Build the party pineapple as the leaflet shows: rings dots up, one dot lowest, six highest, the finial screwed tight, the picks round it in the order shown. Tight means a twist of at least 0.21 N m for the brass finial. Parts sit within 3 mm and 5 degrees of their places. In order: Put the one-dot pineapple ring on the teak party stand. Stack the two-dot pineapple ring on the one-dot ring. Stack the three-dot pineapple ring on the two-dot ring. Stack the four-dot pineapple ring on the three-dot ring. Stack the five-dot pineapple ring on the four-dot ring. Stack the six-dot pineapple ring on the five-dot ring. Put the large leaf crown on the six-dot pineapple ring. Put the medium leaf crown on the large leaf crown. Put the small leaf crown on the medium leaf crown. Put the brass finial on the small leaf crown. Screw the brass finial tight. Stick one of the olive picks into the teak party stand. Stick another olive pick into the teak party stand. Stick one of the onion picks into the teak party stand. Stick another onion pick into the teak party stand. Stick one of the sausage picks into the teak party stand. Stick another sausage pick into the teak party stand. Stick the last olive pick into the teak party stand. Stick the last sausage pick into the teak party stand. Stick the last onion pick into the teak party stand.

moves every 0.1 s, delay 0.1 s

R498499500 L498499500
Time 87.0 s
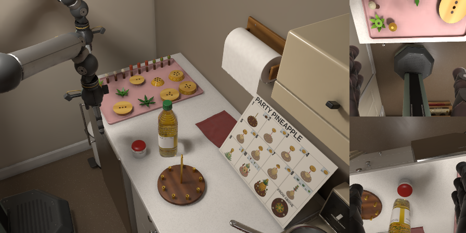C543 R432715477500600500463500593126t500425645i523574647m500574647r477574647e395620416 L405713576500600500537500407126t500576645i523426647m500426647r477426647e338617605

R498496500 L498497500
R499489500e501491503 L499490500e502492498
R499481501e502483503 L499481500e502484499
R498476501e502478503 L498476500e502479499
R497475500e501477503 L497475501e502478499
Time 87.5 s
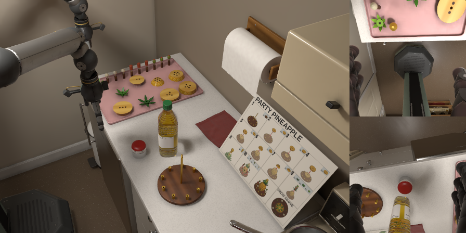C543 R432709477499600500463500593126t500425645i523574647m500574647r477574647e394616416 L405707576500600500537500407126t500576645i523426647m500426647r477426647e338613605

R498476500e501478503 L498477501e502479498
R499483500e503482503 L499483500e503483499
R499492500e503490503 L499492500e503491499
hold
hold
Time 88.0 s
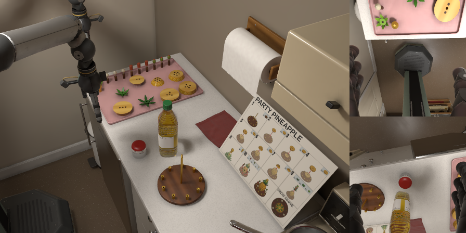C543 R432701477499600500463500593126t500425645i523574647m500574647r477574647e395606416 L405698576500600500537500407126t500576645i523426647m500426647r477426647e339602605

hold
hold
hold
B502500504
B505499513
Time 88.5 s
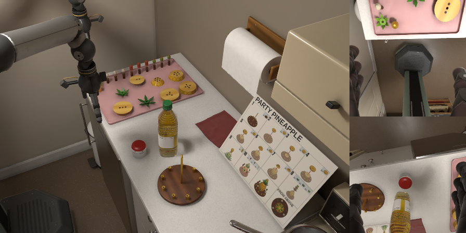C543 R432701477499600500463500593126t500425645i523574647m500574647r477574647e395606416 L405698576500600500537500407126t500576645i523426647m500426647r477426647e338602605

B510498524
B514498534
L500500502 B518498545
B522497554
R498498502 B525496561
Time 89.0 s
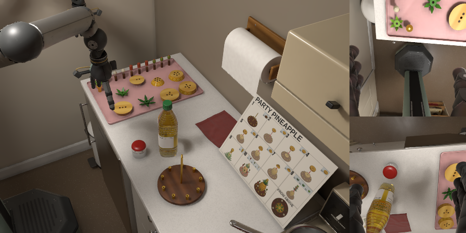C543 R440701497499600500452500588126t500425645i523574647m500574647r477574647e408606430 L401698592500600500548500412126t500576645i523426647m500426647r477426647e333603611

B528496568
B529497572
B532497577
B532497579
B532496579
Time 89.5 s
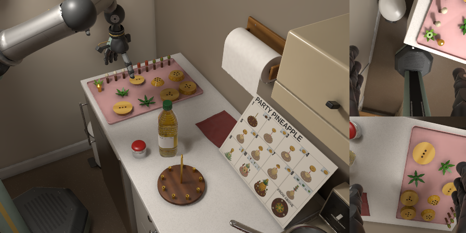C543 R449701543499600500430500572126t500425645i523574647m500574647r477574647e435606469 L386698625500600500569500428126t500576645i523426647m500426647r477426647e316602625

B532496578
B531497576
B528497571
B526497565
B524497559
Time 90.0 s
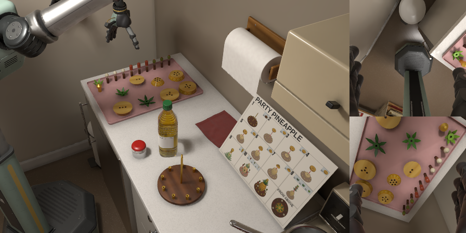C543 R444701594499600500413500549126t500425645i523574647m500574647r477574647e453606518 L361699654500600499587500451126t500576645i523426647m500426647r477426647e293602634

B521497550
B517497543
B513498533
B508499521
B504499510
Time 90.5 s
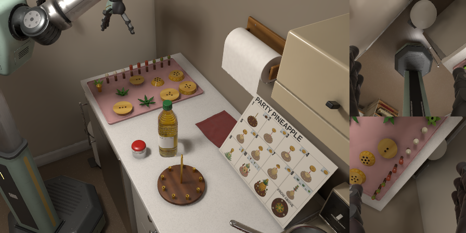C543 R436701620500600499406500535126t500425645i523574647m500574647r477574647e456606551 L344698667500600499594500465126t500576645i523426647m500426647r477426647e278602636

hold
hold
hold
hold
hold
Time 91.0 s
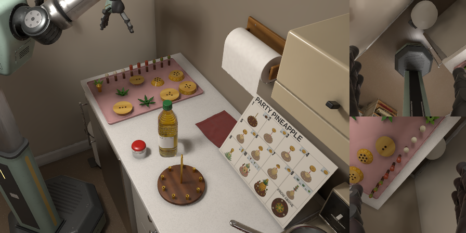C543 R435700622500600500406500533126t500425645i523574647m500574647r477574647e456606555 L342698667500600500594500466126t500576645i523426647m500426647r477426647e277602636

hold
hold
hold
hold
hold
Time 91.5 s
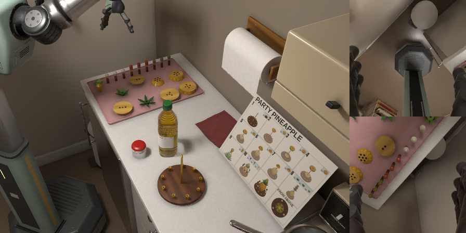C543 R435700623500600500406500533126t500425645i523574647m500574647r477574647e456606555 L342698668500600500594500466126t500576645i523426647m500426647r477426647e277602636

hold
R501498499
R504497498500500499500
R507495497501500498500
R510493496501500498500
